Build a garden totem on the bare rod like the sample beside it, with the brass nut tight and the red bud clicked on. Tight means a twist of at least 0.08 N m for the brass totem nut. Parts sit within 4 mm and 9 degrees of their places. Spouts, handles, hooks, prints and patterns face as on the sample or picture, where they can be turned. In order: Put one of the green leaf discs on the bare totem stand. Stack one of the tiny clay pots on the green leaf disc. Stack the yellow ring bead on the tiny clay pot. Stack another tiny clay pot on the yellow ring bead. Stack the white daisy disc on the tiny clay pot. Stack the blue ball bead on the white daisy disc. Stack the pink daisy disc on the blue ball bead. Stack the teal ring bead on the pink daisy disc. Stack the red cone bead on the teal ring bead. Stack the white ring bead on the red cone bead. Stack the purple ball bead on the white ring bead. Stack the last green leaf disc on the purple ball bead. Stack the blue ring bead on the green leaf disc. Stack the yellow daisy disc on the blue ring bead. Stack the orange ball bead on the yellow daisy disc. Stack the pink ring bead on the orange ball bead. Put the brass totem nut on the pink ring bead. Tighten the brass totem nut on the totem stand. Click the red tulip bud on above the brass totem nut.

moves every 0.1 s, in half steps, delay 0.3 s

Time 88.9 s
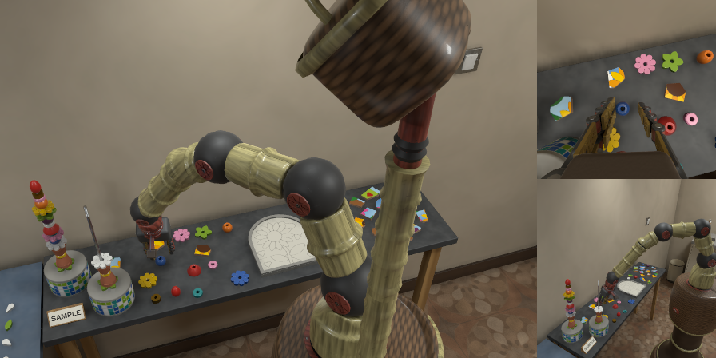C540 R410811531497594534599500511046e472669466

hold
hold
hold
R497510495
R491524492
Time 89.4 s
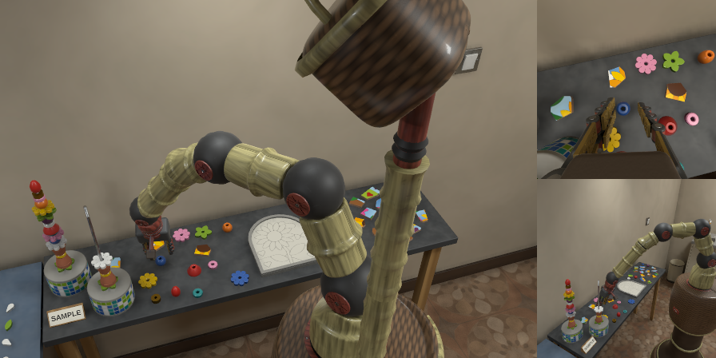C540 R410811531497594534599500511046e471670466

R491532492
R494530495500500503495
R501524496
R504516498
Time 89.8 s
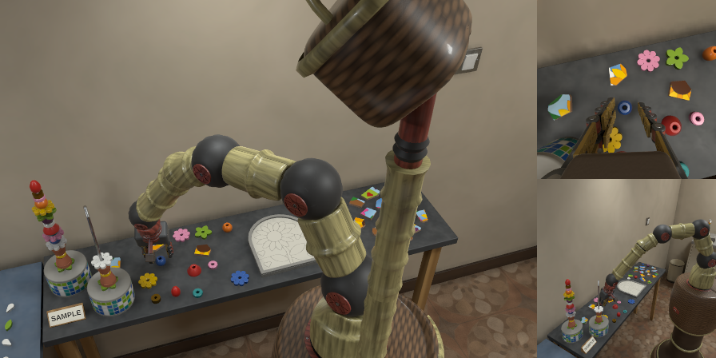C540 R408816530497594534599499511046e469673466

hold
R501498498
R500496497500500500482
hold
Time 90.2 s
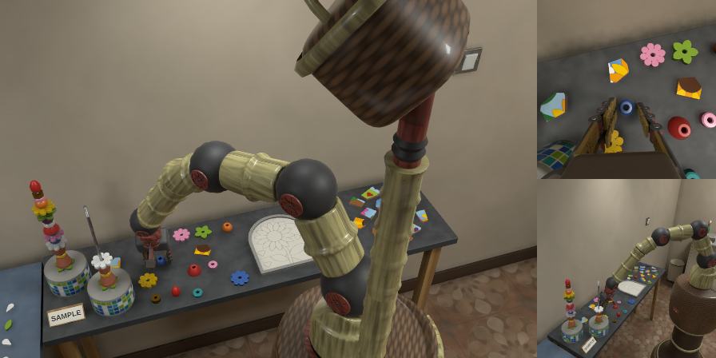C540 R408820530496594534599500511041e469676467

hold
hold
R503496500
hold
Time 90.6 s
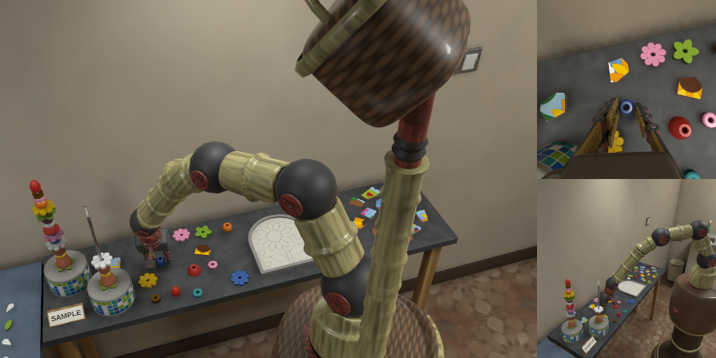C540 R408820530496594534599500511033e469677467

hold
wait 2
R500470497500498500500
R497440495500496500500
R489410485502492501500
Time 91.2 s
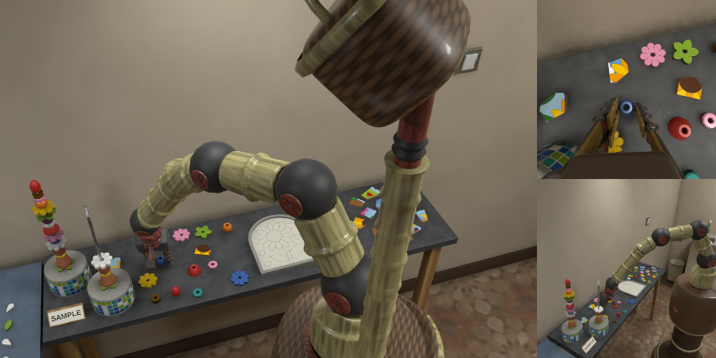C540 R408820530496594534599500511032e469677467

R484400473501488498500
R476392466501484498500
R472392462498482499500
R474392466498482499500
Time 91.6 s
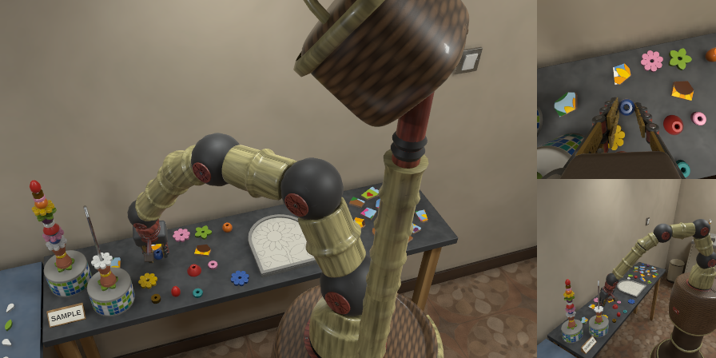C540 R407810529494594534599501514032e471669464

R477392469498480499500
R480390472498480499500
R484388476500482500500
R486386480500482500500
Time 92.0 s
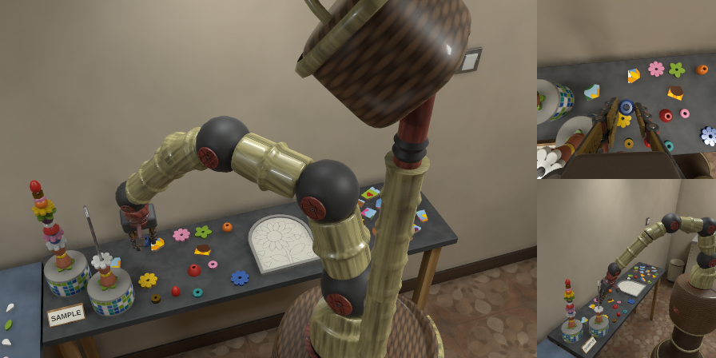C540 R402788522490594533596500527032e476653457

R486386480498482499500
R486386480498482499500
R484388478500482500500
R480388474500482500500
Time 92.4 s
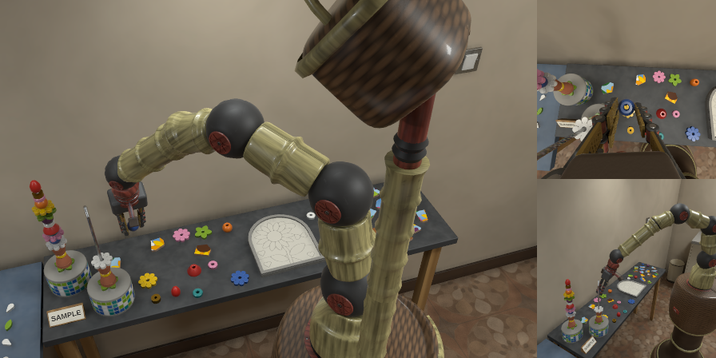C540 R397762516485594532591500541032e484637450

R477390469498482499500
R468398461498482499500
R460408452500484500500
R452432442500484500500
